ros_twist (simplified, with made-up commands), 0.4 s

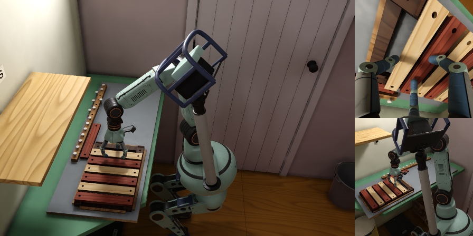R 358 147 77, 0 10 -100, 12 99 10, 71, tips 0 -43 147, 37 22 147, -38 22 147. Base. Camera 182 1256 1262, -7 -76 -65, -100 3 6

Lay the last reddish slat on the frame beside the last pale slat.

twist: {linear: {x: 0.036, y: -0.093, z: 0.012}, angular: {x: -0.07, y: 0.02, z: -0.49}}
gripper: {position: 0.071}
thumb: {thumb_x: 0.000, thumb_y: 0.000, thumb_z: 0.000}
index: {index_x: 0.000, index_y: 0.000, index_z: 0.000}
middle: {middle_x: 0.000, middle_y: 0.000, middle_z: 0.000}
cmd_vel: {linear: {x: 0.000, y: 0.000}, angular: {z: 0.000}}
